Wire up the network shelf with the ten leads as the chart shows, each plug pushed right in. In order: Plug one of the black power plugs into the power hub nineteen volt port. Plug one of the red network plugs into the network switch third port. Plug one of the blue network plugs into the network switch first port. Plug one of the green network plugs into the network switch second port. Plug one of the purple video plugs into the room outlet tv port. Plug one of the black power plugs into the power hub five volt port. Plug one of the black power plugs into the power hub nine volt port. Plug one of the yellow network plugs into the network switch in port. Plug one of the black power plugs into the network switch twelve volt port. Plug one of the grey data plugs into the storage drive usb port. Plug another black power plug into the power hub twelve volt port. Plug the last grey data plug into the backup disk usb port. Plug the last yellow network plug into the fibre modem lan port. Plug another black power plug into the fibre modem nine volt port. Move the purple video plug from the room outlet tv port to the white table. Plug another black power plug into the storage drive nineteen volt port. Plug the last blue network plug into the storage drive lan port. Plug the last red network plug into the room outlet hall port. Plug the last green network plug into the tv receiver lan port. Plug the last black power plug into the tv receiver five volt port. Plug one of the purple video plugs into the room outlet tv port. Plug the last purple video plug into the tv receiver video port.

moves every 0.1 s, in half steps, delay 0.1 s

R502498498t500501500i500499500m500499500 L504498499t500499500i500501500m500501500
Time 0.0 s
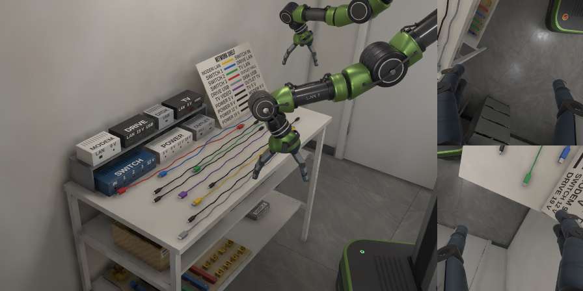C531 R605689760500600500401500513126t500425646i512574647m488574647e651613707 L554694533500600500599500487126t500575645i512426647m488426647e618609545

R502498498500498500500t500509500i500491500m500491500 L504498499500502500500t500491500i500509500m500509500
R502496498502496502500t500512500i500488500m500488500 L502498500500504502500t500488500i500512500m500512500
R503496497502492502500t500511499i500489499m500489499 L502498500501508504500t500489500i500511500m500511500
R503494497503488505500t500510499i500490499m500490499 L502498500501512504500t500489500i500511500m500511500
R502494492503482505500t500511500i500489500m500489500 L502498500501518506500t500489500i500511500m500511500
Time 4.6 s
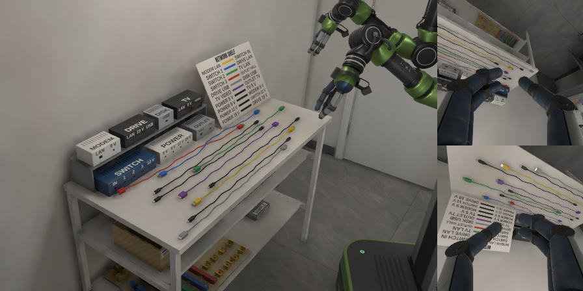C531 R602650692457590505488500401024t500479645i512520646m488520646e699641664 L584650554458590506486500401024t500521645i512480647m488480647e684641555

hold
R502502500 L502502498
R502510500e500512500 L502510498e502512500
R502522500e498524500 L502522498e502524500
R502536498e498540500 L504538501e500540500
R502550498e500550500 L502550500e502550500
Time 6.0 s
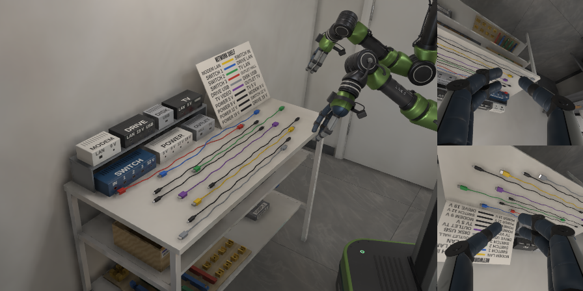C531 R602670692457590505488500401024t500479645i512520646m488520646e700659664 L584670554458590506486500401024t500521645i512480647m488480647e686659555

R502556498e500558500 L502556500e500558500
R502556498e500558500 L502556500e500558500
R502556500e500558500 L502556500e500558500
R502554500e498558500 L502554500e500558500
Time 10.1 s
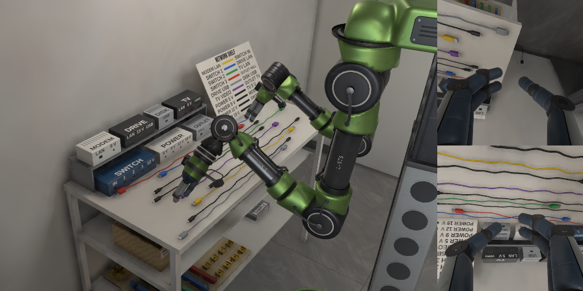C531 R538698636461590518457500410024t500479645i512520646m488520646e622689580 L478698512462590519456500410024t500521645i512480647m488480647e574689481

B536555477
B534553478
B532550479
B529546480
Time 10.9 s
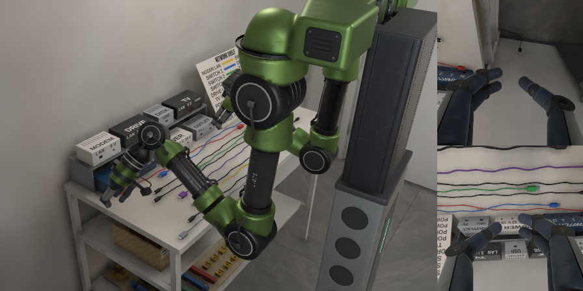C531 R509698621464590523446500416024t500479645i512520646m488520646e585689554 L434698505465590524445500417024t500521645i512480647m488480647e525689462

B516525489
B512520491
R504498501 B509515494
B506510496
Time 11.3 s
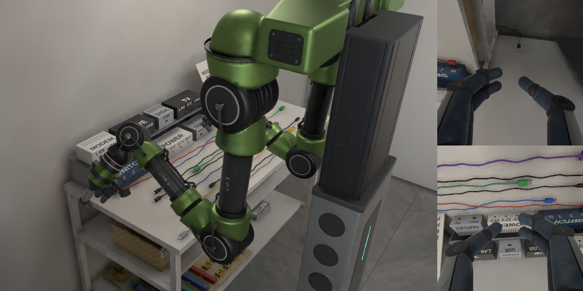C531 R501698618465590524443500418024t500479645i512520646m488520646e576689549 L422698504465590525442501418024t500521645i512480647m488480647e512689458

B503505498
hold
hold
hold
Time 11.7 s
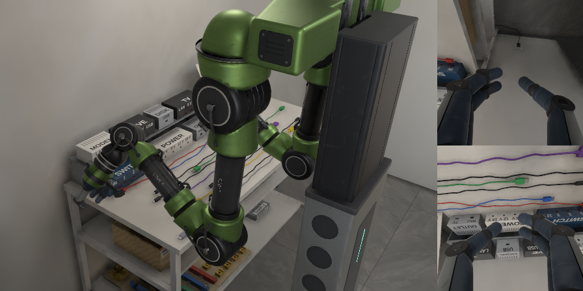C531 R500698617465590525443500418024t500479645i512520646m488520646e573689547 L419698504466590525442500419024t500521645i512480647m488480647e509689457

hold
hold
R495500495500490498500t500501500
R487506487501476494500t500507498i500495499m500495499
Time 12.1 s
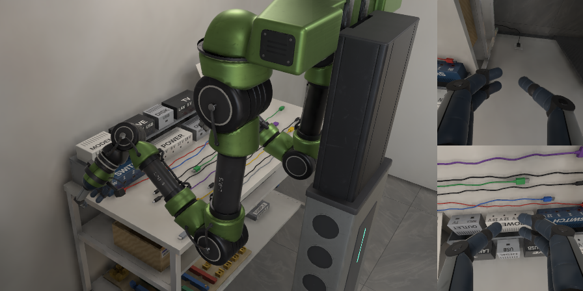C531 R500698617464590524443500418024t500479645i512520646m488520646e573689547 L419698504465590525442500419024t500521645i512480647m488480647e509689458

R468520470503456488500t500502500i500498500m500498500
R447536453504440484500t500508497i500493498m500493498
R430546439504428482500t500498501i500501501m500501501
R421552433502424480500i500501501m500501501
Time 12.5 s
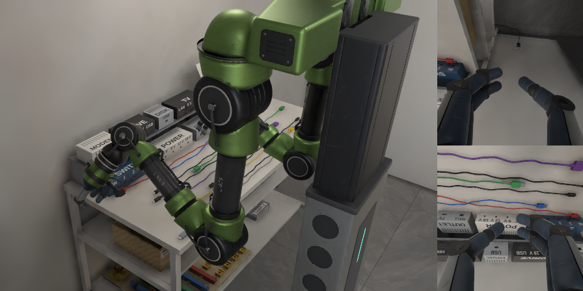C531 R494701612466592517464504407014t500485644i512516645m488516645e574689547 L420698504465590525442500419024t500521645i512480647m488480647e509689457

R419554430502422480500
R418556430502420480500
R420556428502420482500
R420556428502420482500
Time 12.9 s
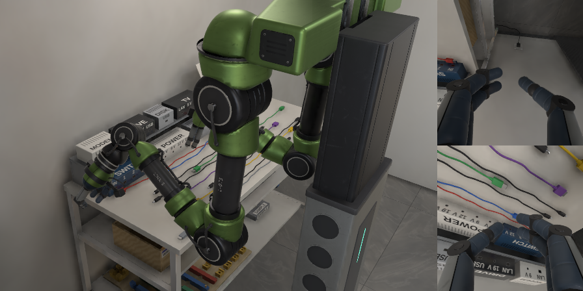C531 R481710601472596505506507400019t500481645i512518647m488518647e571689547 L419698504465590525442500419024t500521645i512480647m488480647e509689458

R418556428504420482500
R416554429504418482500
R418556430502418480500
R419556430502422482500
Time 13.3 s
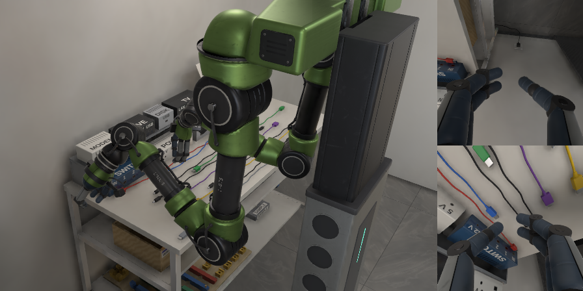C531 R469719590482598497548506413020t500481645i512518647m488518647e565688549 L420698504465590525442500419024t500521645i512480647m488480647e509689457

R430558439502430484500
R446558451503442488500
R466550470502462492500
R483538484501478496500
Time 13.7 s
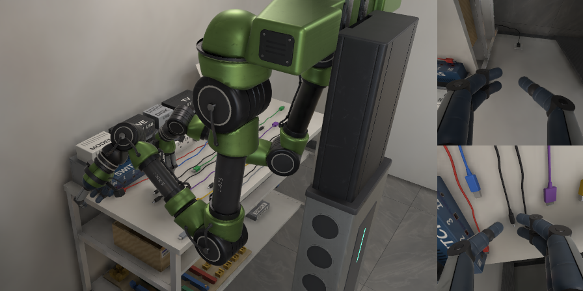C531 R458729580493600494577501436020t500481645i512518647m488518647e558687550 L419698504465590525442500419024t500521645i512480647m488480647e509689457

hold
R500510498
hold
hold
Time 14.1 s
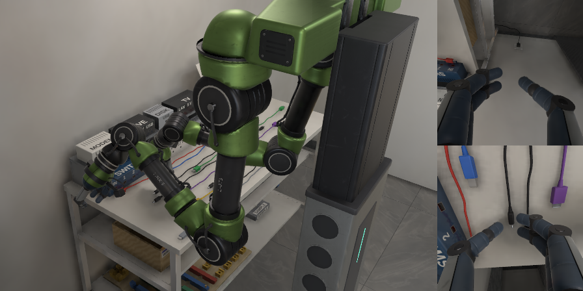C531 R457732579495600494581500441020t500481645i512518647m488518647e557687550 L420698504465590525442500419024t500521645i512480647m488480647e509689457

hold
R500514498
R499528496
R497540495
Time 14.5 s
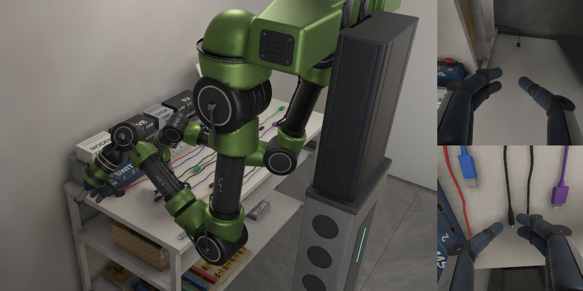C531 R457734579495600494581500441020t500481645i512518647m488518647e557687550 L419698504465590525442500419024t500521645i512480647m488480647e509689457

R499544496
R500540498
R502534498500500500500t500504500i500495500m500495500
Rt500505500
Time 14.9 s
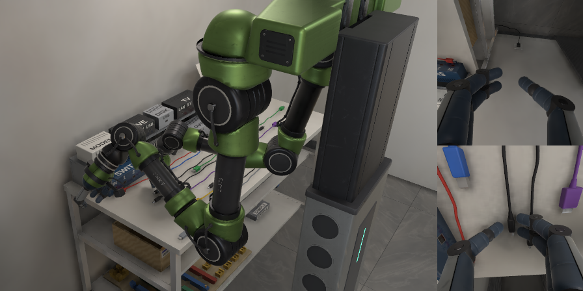C531 R456741579495600494581500441018t500482645i512517647m488517647e557687550 L419698504465590525442500419024t500521645i512480647m488480647e509689457

R502510498t500505500i500494500m500494500
Rt500505500i500495500m500494500
Rt500505500i500495500m500494500
Rt500499500i500495500m500499499
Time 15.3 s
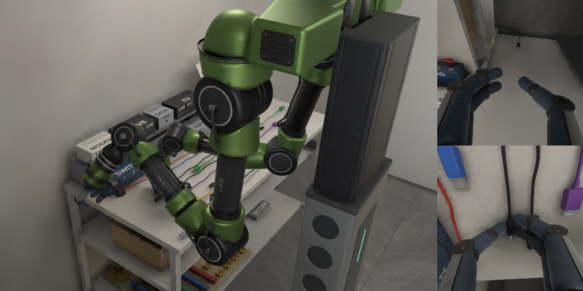C531 R457741578495600494581500441009t500487646i512513647m488512648e557687550 L420698504465590525442500419024t500521645i512480647m488480647e509689457

Rt500504498i500497499m500495498
Rt500512494i500492496m500489495
Rt500519491i500487495m500485494
Rt500519491i500486495m500485493
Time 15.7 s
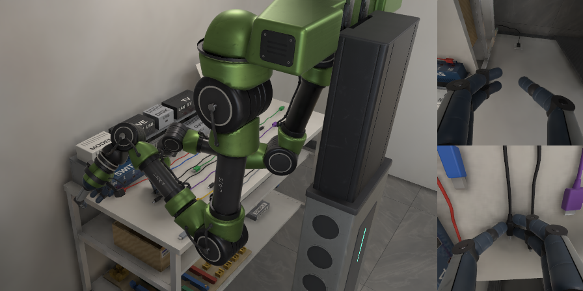C531 R456741579495600494581500441007t500488645i512512645m488511647e557687550 L419698504465590525442500419024t500521645i512480647m488480647e509689458

R502502500t500517492m500484493
R502490500498502500500
R503472503498506500500
R514448522498520500500
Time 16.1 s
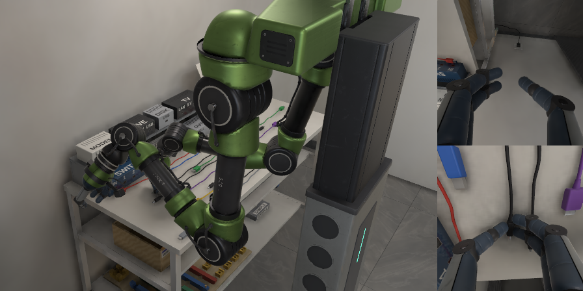C531 R457741579496600493580499440006t500489644i512512646m488510647e557687550 L419698504465590525442500419024t500521645i512480647m488480647e509689458

R527432545498536502500t500512495i500491496m500489495
R549446581496556501500t500511495
R567468610494572499500
R579488631494582499500t500513494i500489495m500487494
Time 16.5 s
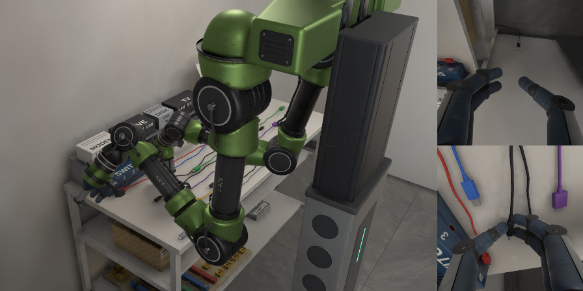C531 R461733587494600493567499426006t500488644i512512646m488511647e558687551 L419698504465590525442500419024t500521645i512480647m488480647e509689457

R585498640494586499500t500512495i500490496m500488495
R586500645494588499500t500514493i500488495m500487494
R588502645494590499500t500516493i500487495m500485494
R588502645494590499500t500517492i500486494m500485493
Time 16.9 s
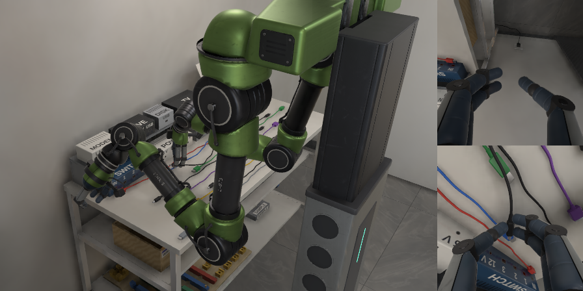C531 R475732611490599492521494402006t500489644i512512646m488510647e558687556 L419698504465590525442500419024t500521645i512480647m488480647e509689457

R586500647495590497500
R586500647495590497500m500484493
R580502643495586497500
R554512625497574497500
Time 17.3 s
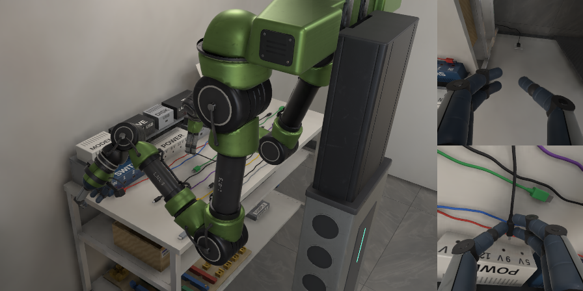C531 R487732634487599493473490404005t500489644i512512646m488510647e554684564 L420698504465590525442500419024t500521645i512480647m488480647e509689457

R522522601497556497500
R497524569498534498500
R486522542500520500500
R487512520
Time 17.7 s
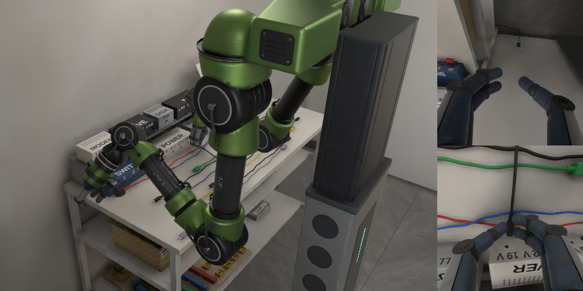C531 R489736647487599494451489414005t500489644i512512646m488510647e549681572 L420698504465590525442500419024t500521645i512480647m488480647e509689457

Rt500514494i500488495m500486494
R498500502t500511496i500490496m500489495
hold
hold
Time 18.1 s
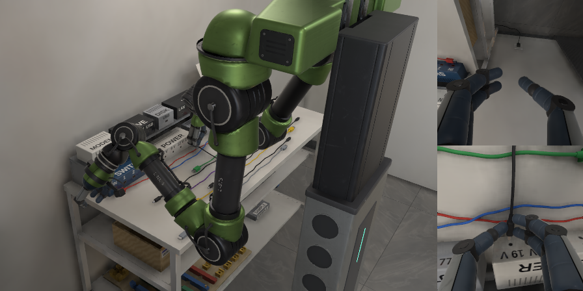C531 R488737649487599495448489415006t500488645i512512646m488510647e547680575 L420698504465590525442500419024t500521645i512480647m488480647e509689457

hold
R500498500500498500500
R498498502498492498500
R493496505497486497500
R490496506496486499500
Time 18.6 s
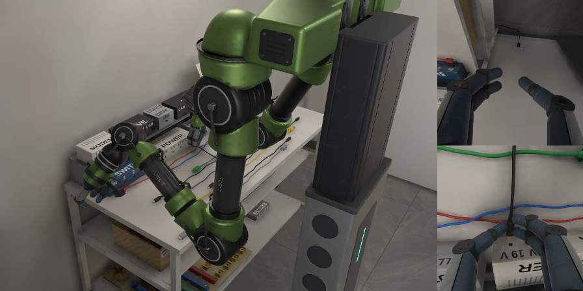C531 R488737649487599495450489414006t500488645i512512646m488510647e546679575 L420698504465590525442500419024t500521645i512480647m488480647e509689457

R490496508
R490498508
R490498508
R488498508
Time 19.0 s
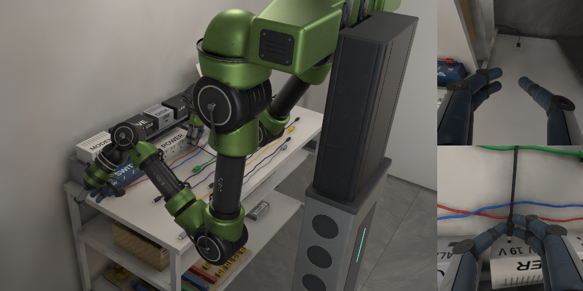C531 R486737651488599492455488412006t500488645i512512646m488510647e545678577 L420698504465590525442500419024t500521645i512480647m488480647e509689457

R488498506
R488498508
R488498509t500513494i500489495m500487494
R485498511t500515493i500487494m500486494
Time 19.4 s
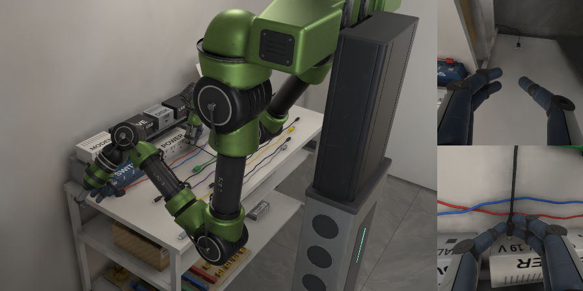C531 R485737651488599492455488412006t500488645i512512646m488510646e543677578 L420698504465590525442500419024t500521645i512480647m488480647e509689457

R485498511t500517492i500486494m500484493
R483496512t500516493i500485494
R480496514
R478496515
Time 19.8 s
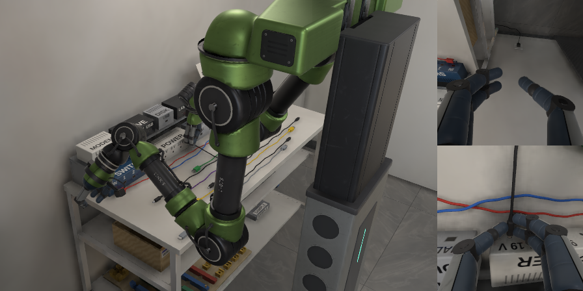C531 R483737652488599492455488412006t500489644i512512646m488511647e542676580 L420698504465590525442500419024t500521645i512480647m488480647e509689458

R480498514
R478496515t500517492i500486494m500485493
R475496519
R498502502500500500500
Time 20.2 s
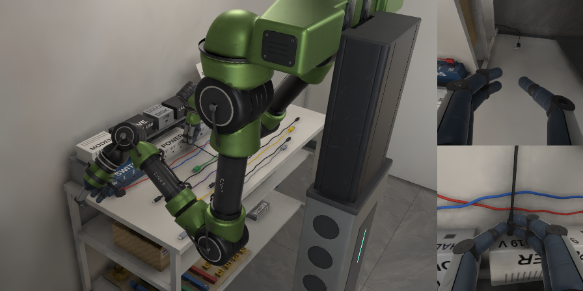C531 R483737653489599491455487412006t500489644i512513646m488511647e541674581 L420697503465590525442500419024t500521645i512480647m488480647e509689458

R500500500502500502500
hold
hold
hold
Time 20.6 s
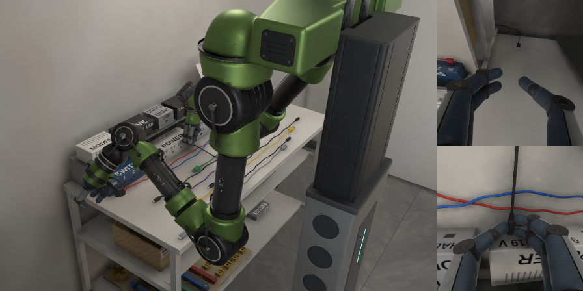C531 R483737653489599491455487412006t500489644i512514646m488511647e541675580 L419698504465590525442500419024t500521645i512480647m488480647e509689458

hold
R498496500t500515493i500486495m500486494
R498496498t500507497i500493498m500494498
Rt500499500i500501500m500501500
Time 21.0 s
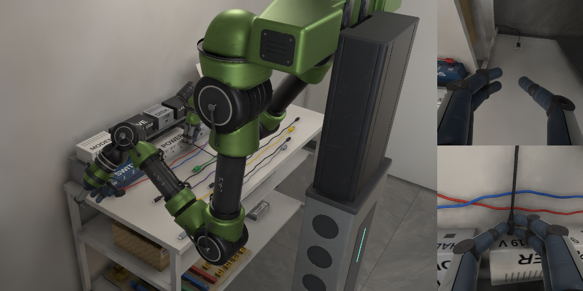C531 R483737653489599492455487412006t500489644i512514647m488511647e541675580 L420698504465590525442500419024t500521645i512480647m488480647e509689458

R501496496t500498500i500502500m500502500
R506484493502500502500t500498500i500503500m500503500
R507470487t500497500i500504500m500504500
R496456464501500506500i500502500
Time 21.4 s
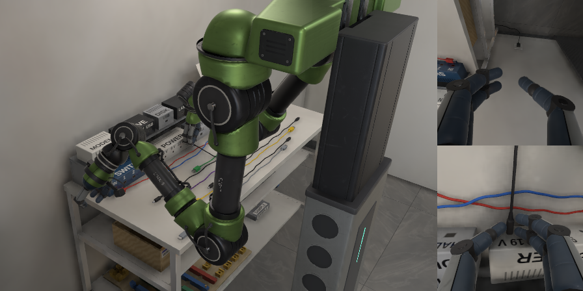C531 R483735652488599492455487412014t500485645i512517647m488514647e543676579 L419698504465590525442500419024t500521645i512480647m488480647e509689457

R477450437497498512500t500497500i500502500m500504500
R450460404496496518500t500496501i500502500m500505500
R426472385495494521500t500496501
R409486370494492525500t500497501
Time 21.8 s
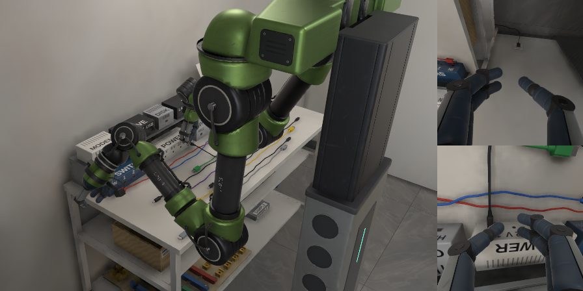C531 R477729640480598491457483411021t500481645i512520647m488519647e545680572 L420698504465590525442500419024t500521645i512480647m488480647e509689457

R402492365494492525500t500498500
R400494364494492527500
R400496362492492527500t500499500
R400494364492494527500
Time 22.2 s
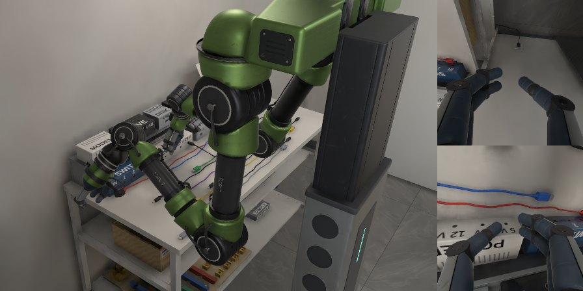C531 R461728619468594487464475410024t500479645i512520647m488520647e545682564 L420698504465590525442500419024t500521645i512480647m488480647e509689457

R401498367492494527500
R414506382495494523500
R432516404496494519500
R457524439497496514500
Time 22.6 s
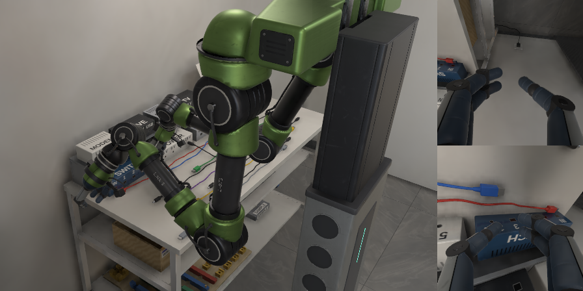C531 R447729600457588483471468410024t500479646i512520647m488520647e545683559 L419698504465590525442500419024t500521645i512480647m488480647e509689457

R479526466
R493520486
hold
hold
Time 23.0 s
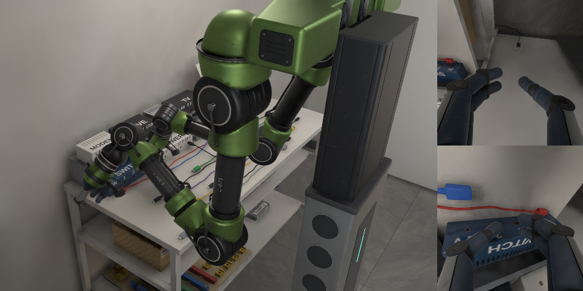C531 R444732596454587482472466410024t500479646i512520647m488520647e545683558 L419698504465590525442500419024t500521645i512480647m488480647e509689457

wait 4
R502498500
R502498502
hold
hold
hold
R500512502
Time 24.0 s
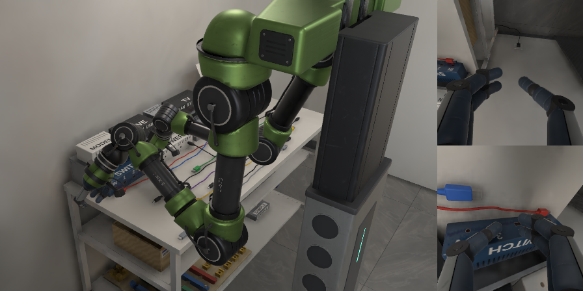C531 R444732596454587481472466410024t500479646i512520647m488520647e545683558 L419698504465590525442500419024t500521645i512480647m488480647e509689457

R497526505498498500500
R497536505
R497538505
R498532502
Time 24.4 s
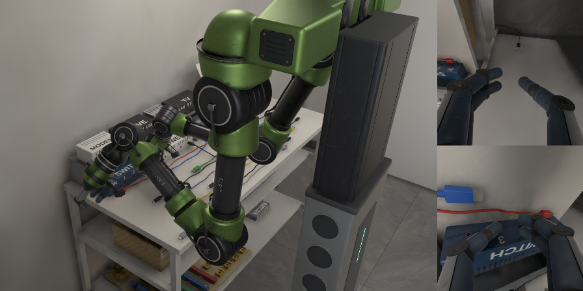C531 R443736597454587480473466410024t500479646i512520647m488520647e544682559 L420698504465590525442500419024t500521645i512480647m488480647e509689457

R500524500
hold
R502506498
R504506493500498498500
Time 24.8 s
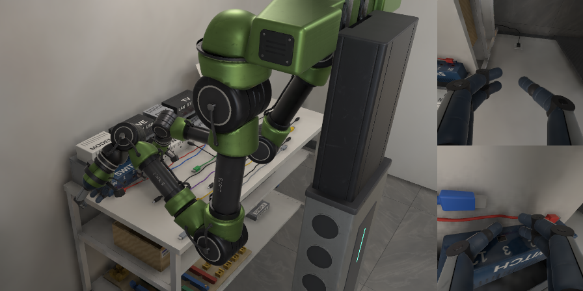C531 R443740597454587480473466410024t500480645i512520647m488520647e544682559 L420698504465590525442500419024t500521645i512480647m488480647e509689457

R505504487500496498500
R505504477501492494500t500498501
R505504468502486492500
R503504460504476491500t500497501
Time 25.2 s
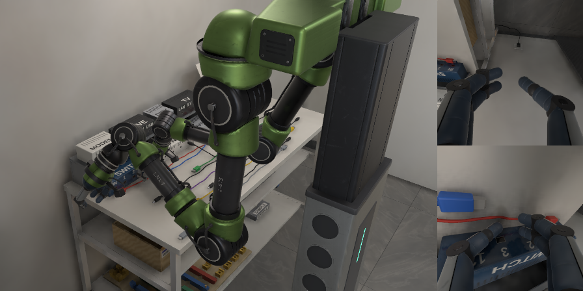C531 R443740595456588480475467409023t500480645i512520647m488520647e544682558 L420698504465590525442500419024t500521645i512480647m488480647e509689457

R499506452506466491500
R495506450509456490500
R494506447509452488500
R494506447510446484500
